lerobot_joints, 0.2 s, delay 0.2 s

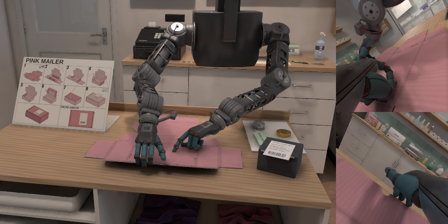R joints 53 29 -40 55 29 -42 23, 800 -346 17, 28 -3 -96, 96 -8 28, 0, tips 64 96 80, 23 67 98, 5 71 102, -13 65 98. L joints 55 -7 -60 47 64 -32 -24, 648 -207 -14, 18 -31 -93, -50 79 -36, 0, tips 33 -78 95, 29 -110 121, 5 -40 64, -10 -37 59. Torso joints 321. Base. Camera 1751 -279 547, -94 -1 -34, -1 100 0
{"right_j1.pos": 53.1, "right_j2.pos": 28.6, "right_j3.pos": -39.5, "right_j4.pos": 54.6, "right_j5.pos": 28.5, "right_j6.pos": -42.0, "right_j7.pos": 23.0, "right_grip.pos": 0, "right_thumb_x.pos": 64.0, "right_thumb_y.pos": 95.6, "right_thumb_z.pos": 79.9, "right_index_x.pos": 22.7, "right_index_y.pos": 67.5, "right_index_z.pos": 97.7, "right_middle_x.pos": 5.0, "right_middle_y.pos": 71.0, "right_middle_z.pos": 102.5, "right_ring_x.pos": -12.6, "right_ring_y.pos": 65.0, "right_ring_z.pos": 97.7, "left_j1.pos": 55.2, "left_j2.pos": -7.1, "left_j3.pos": -60.2, "left_j4.pos": 47.2, "left_j5.pos": 63.7, "left_j6.pos": -32.1, "left_j7.pos": -23.8, "left_grip.pos": 0, "left_thumb_x.pos": 32.8, "left_thumb_y.pos": -78.0, "left_thumb_z.pos": 94.8, "left_index_x.pos": 28.9, "left_index_y.pos": -109.6, "left_index_z.pos": 121.0, "left_middle_x.pos": 5.0, "left_middle_y.pos": -40.2, "left_middle_z.pos": 64.0, "left_ring_x.pos": -10.0, "left_ring_y.pos": -37.3, "left_ring_z.pos": 58.9, "t1.pos": 320.8, "forward.pos": 0.0, "left.pos": 0.0, "turn_left.pos": 0.0}

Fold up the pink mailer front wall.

{"right_j1.pos": 50.8, "right_j2.pos": 30.7, "right_j3.pos": -39.0, "right_j4.pos": 60.4, "right_j5.pos": 27.4, "right_j6.pos": -44.6, "right_j7.pos": 25.6, "right_grip.pos": 0, "right_thumb_x.pos": 64.3, "right_thumb_y.pos": 95.4, "right_thumb_z.pos": 80.0, "right_index_x.pos": 22.7, "right_index_y.pos": 67.6, "right_index_z.pos": 98.3, "right_middle_x.pos": 5.0, "right_middle_y.pos": 59.3, "right_middle_z.pos": 95.7, "right_ring_x.pos": -12.8, "right_ring_y.pos": 64.2, "right_ring_z.pos": 98.4, "left_j1.pos": 55.7, "left_j2.pos": -8.2, "left_j3.pos": -62.3, "left_j4.pos": 44.6, "left_j5.pos": 60.5, "left_j6.pos": -34.8, "left_j7.pos": -20.3, "left_grip.pos": 0, "left_thumb_x.pos": 32.7, "left_thumb_y.pos": -78.1, "left_thumb_z.pos": 94.8, "left_index_x.pos": 22.9, "left_index_y.pos": -81.5, "left_index_z.pos": 125.9, "left_middle_x.pos": 5.1, "left_middle_y.pos": -40.2, "left_middle_z.pos": 64.0, "left_ring_x.pos": -10.0, "left_ring_y.pos": -37.2, "left_ring_z.pos": 59.6, "t1.pos": 319.6, "forward.pos": 0.2, "left.pos": 0.1, "turn_left.pos": 0.0}
